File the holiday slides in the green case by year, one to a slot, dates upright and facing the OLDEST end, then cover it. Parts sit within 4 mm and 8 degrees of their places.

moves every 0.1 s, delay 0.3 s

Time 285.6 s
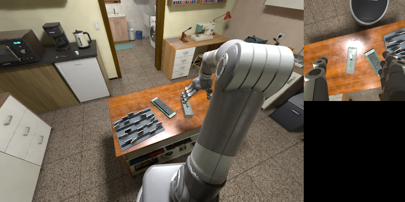C547 R576637390500600500400500492152t500408676i530590678m500590678r470590678e548531303

hold
Ri500503499r500503499
Ri500513494r500513494
Ri500520490r500520490
Ri500528483r500528483
Ri500522485r500522485
Ri500512491r500512491
Ri500506495r500506495
Ri500503497r500503497
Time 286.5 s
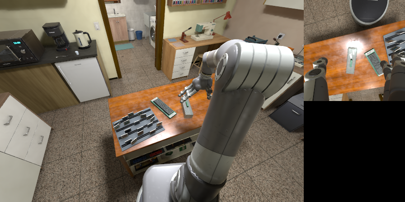C547 R576637390500600500400500492152t500407676i530619662m500590678r470619662e548531303

hold
R498500499i500503498r500503498
R495500497500499500500i500504496r500504496
R487501493500498500500i500503497r500503497
R478502488500497500500i500501499r500501499
R468502482500496500500
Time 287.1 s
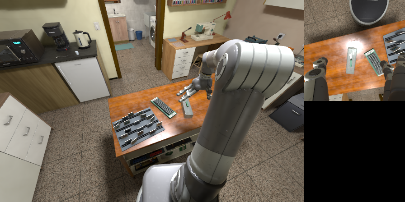C547 R575638390500600500400500492152t500407676i530624658m500590678r470624658e548530302

R459503478500494500500
R455503475500494500500
R454503475500494500500
R454503474499493500500
R453504474499493501500
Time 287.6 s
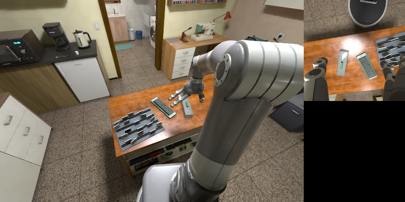C547 R556639379500600501401500483152t500407676i530625657m500590678r470625657e542526292

R453504475500494501500
R454504475500494500500
R454503475499493500500
R454503475499493501500
R454504475499494501500
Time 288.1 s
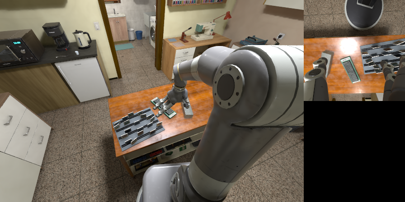C547 R530641365501600501404501471152t500407676i530625657m500590678r470625657e536523279

R453504474500494501500
R454504474500493501500
R455503475500493501500
R460503478499494501500
R466503482499495501500
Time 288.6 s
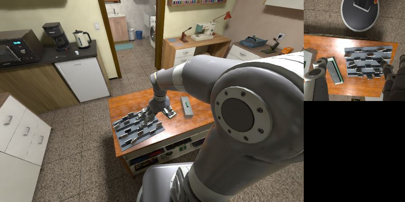C547 R504643350501600501409501459152t500407676i530625657m500590678r470625657e533522271

R476502488
R487501493500499501500
R495501497500499501500
hold
R500500500
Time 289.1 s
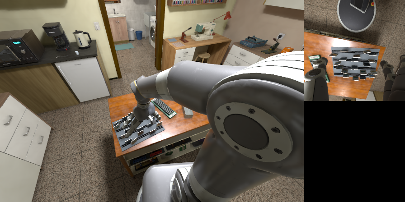C547 R488645341500600500412500452152t500407676i530625657m500590678r470625657e532522270

R500500500
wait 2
R499500502500502500500
R498500505500505500500
R495500510500512500500
R492500515500520500500
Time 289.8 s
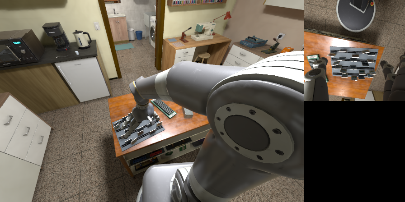C547 R487645341500600500412500453152t500407676i530625657m500590678r470625657e531522271

R489500520500527500500
R487500524500531500500
R486500526500534500500
R485500527500535500500
R485500527501535500500
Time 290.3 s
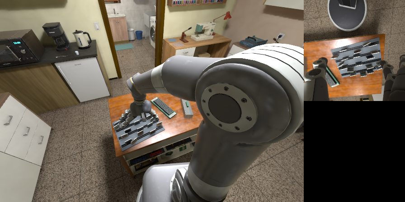C547 R482645351500600500400500493152t500407676i530625657m500590678r470625657e529523281

R486500527501535500500
R485499526501535500500
R486499527500535500500
R485500527500534501500
R485500527501534501500
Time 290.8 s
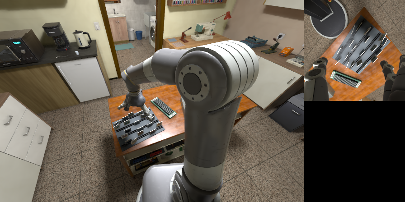C547 R474645366501600500419501558152t500407676i530625657m500590678r470625657e524528296

R486500526501535500500
R486500526501535500500
R485500527501535500500
R485500527501534500500
R486500526501534500500
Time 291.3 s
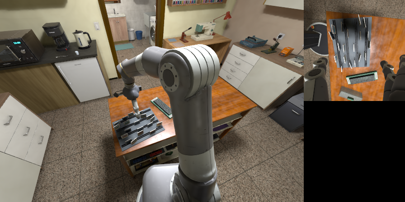C547 R466645381501600499474501596152t500407676i530625657m500590678r470625657e516534307

R486500526501535501500
R486500527501535501500
R486500527501535500500
R485500526501534500500
R485500525501532500500
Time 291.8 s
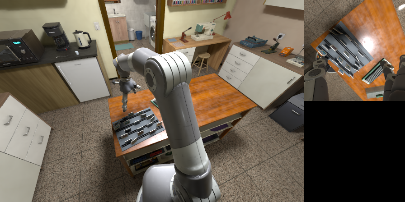C547 R457645396500600499540500591152t500407676i530625657m500590678r470625657e507543317

R488500522501528500500
R491500517500522501500
R494500511500514501500
R498500506501507500500
R499500502501503500500
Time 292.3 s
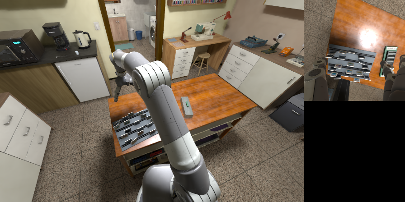C547 R450645408500600499584500555152t500407676i530625657m500590678r470625657e498554325

hold
hold
hold
hold
R503502498t500508500m500492500
R507506497t500512500m500488500
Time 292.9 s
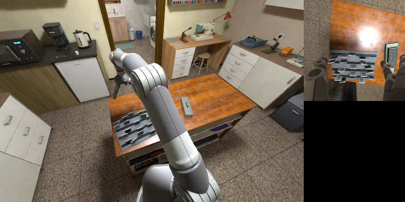C547 R449645410500600500588500548152t500407676i530625657m500590678r470625657e496555325

R514511494t500511500m500489500
R522516490500499499500t500509499m500490499
R531518485501498499500t500508499m500489499
R538519482501498499500t500507500m500489500
R543519480501499498500t500507500m500488500
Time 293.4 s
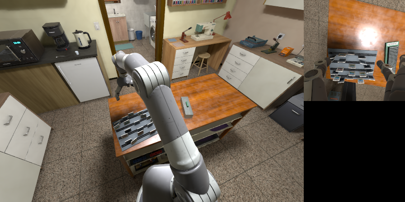C547 R456650407501600500587499549133t500420676i530625657m500576678r470625657e499552323

R544520480501499498500t500507500m500488500
R543520480501499498500t500507500m500488500
R541520481500499498500t500508499m500488500
R535520483500499499500t500508499m500488500
R528521487500499499500t500509500m500488500
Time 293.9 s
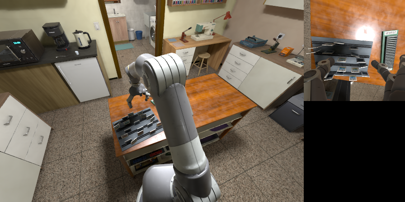C547 R479661397503600503586496552104t500430676i530625657m500558678r470625657e508542316

R519520491500499499500t500509500m500488500
R511520495t500510500m500495500
R504520498t500510500m500495500
R500520500t500510500
R499519500t500512500
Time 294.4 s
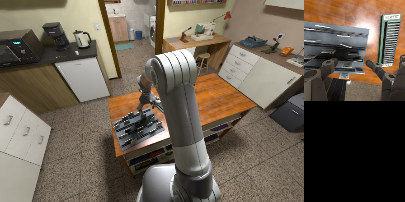C547 R492673390505600503585495553076t500442676i530625657m500542678r470625657e512540316

R500518500t500502500
R501512500t500506499i500497502m500488498r500497502
R500507500t500503500i500501500m500499500r500501500
R500504500t500505500i500501499m500502500r500501499
R500502500t500502500i500502499m500502500r500502499
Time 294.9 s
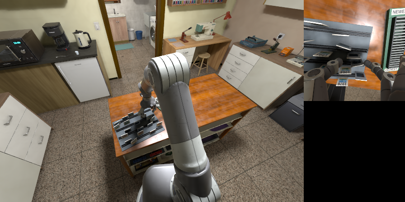C547 R493683390505600503585495553061t500453676i530624658m500537678r470624658e510544321

R500501500t500503500m500503500
hold
hold
R500502500
R500505499
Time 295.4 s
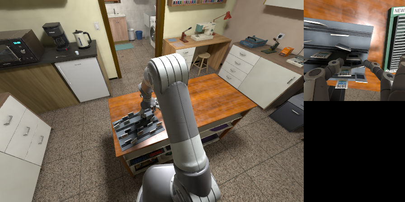C547 R492684390505600503585494553057t500457676i530625657m500538678r470625657e510545321

R500509499
R500512500
R500512500
R500510500
R500507500
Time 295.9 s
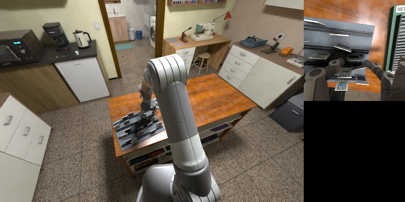C547 R492688390505600503585495553057t500458676i530625657m500539678r470625657e509547323

R500504500
R500501500
hold
hold
Rt500507500i500501498m500494500r500501498
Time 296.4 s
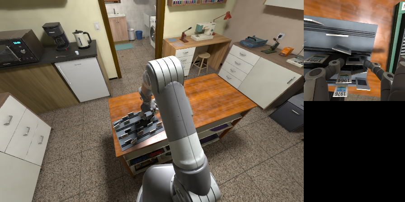C547 R492691390505600503585494553057t500458676i530625657m500539678r470625657e508549325

hold
Ri500502498r500502498
hold
Rt500504500m500497501
Rt500505500m500495501
Rt500506500m500493501
Rt500507499m500491499
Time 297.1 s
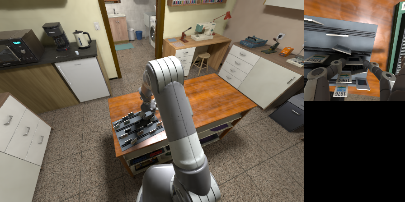C547 R492691390505600503585494553047t500464676i530627655m500535679r470627655e508548325

Rm500489497
Rm500490497
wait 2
R500496500
R500491500
R500480500
R500470500
R502466500e510485484
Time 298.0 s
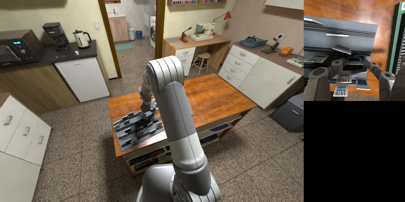C547 R492690390505600503585495553045t500465676i530627655m500534679r470627655e508547324

R504469501500500499500e510487487
R512479504500499499500
R522490507500498500500
R534496510500497500500
R543499513499497500500
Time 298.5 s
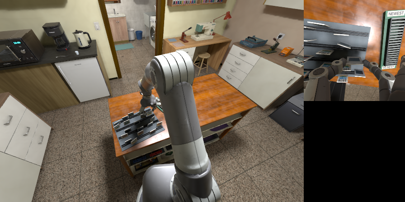C547 R493674391505600504584494553045t500465676i530627655m500534679r470627655e513540317

R548501514499496500500
R550502515500496500500
R550502515500496500500
R549503515500496500500
R542504513500497500500
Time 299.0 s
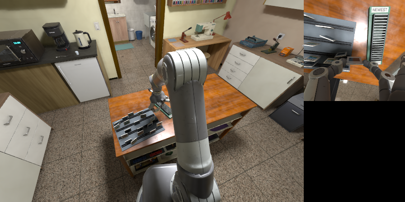C547 R515673397505600503581494559045t500465676i530627655m500534679r470627655e523541320

R533503510500498500500
R521502506
R510502503501499499500
R504502501
R501502500
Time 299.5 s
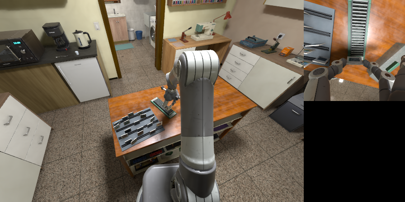C547 R538674404504600503577495563045t500465676i530627655m500534679r470627655e532544325

R500502500
hold
hold
hold
R500500500
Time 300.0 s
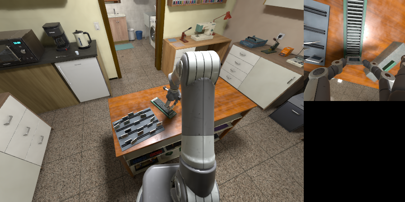C547 R540676405505600504577494564045t500465676i530627655m500534679r470627655e533544326

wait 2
R499503499501500499500
R498506498503500498500
R497511497504500496500
R497514497504500495500
R498514498503500497500
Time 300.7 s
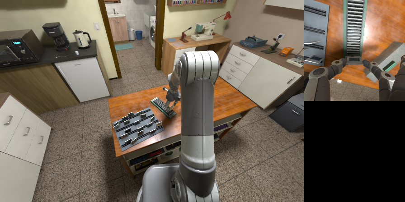C547 R539677405506600506576491564045t500465676i530627655m500534679r470627655e531544326

R500512499
R501508500
R499506500
R498504499
R498504498
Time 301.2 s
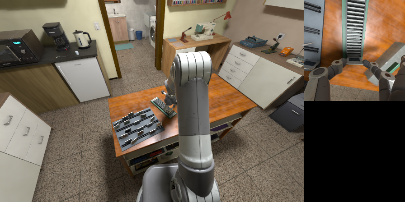C547 R539684404511599510576485563045t500465676i530627655m500534679r470627655e528545327

R500504499499500501500
R501506501498500503500
R503508503496500505500
R504509503495500506500
R503508502496500505500
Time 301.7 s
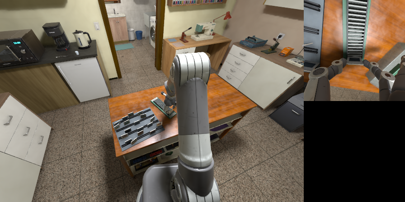C547 R538687404509599509576488564045t500466676i530627655m500534679r470627655e529547329

R501505501
R501502500
R500500500
hold
hold
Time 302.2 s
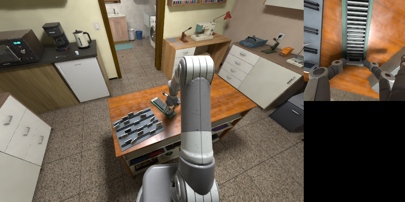C547 R539690405503600503577496564045t500466676i530627655m500534679r470627655e534551333

R500500500t500500499m500499500
Rt500499500m500499500
Rt500499500m500501500
Rt500498500m500503500
Rt500496500m500504500
Rt500495500m500504500
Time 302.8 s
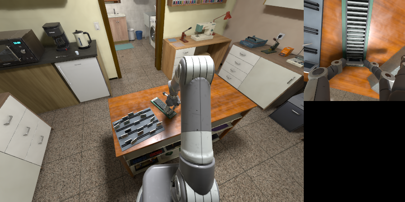C547 R539690405503600503577496564049t500464676i530627655m500536679r470627655e534551333

Ri500499501m500502499r500499501
Rt500498500m500500499
Ri500498501r500498501
Ri500499501r500499501
R500498500
R500496500
R500491500
R500484500
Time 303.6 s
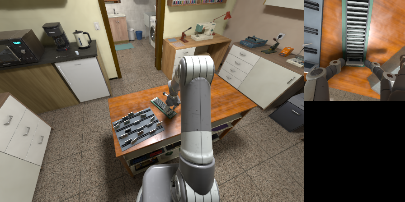C547 R539690405503600503577496564055t500460676i530625656m500539678r470625656e534550333

R498481500
R495482499
R487487499500501500500
R476494498500502500500
R464498498500503499500
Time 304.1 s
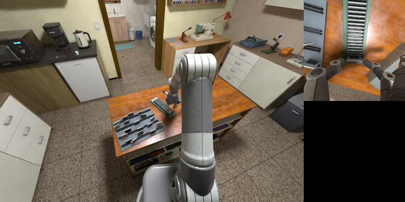C547 R539683405503600503577496564055t500460676i530625657m500539678r470625657e533546329

R455500497500504499500
R450500496500503499500
R448500496500503499500
R448500496501504499500
R448500496501504500500
